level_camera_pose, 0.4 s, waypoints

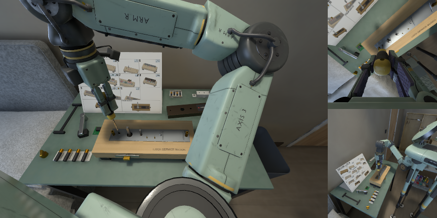R -174 277 269, -1 100 0, 76 0 -65, 31. Base. Head 22 48. Camera 537, 0 74 67, 100 0 0
R456569317499600500576500435031 B500500500 E500500

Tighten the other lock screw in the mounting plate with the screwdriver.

R456568317500600500588500453001 E499500
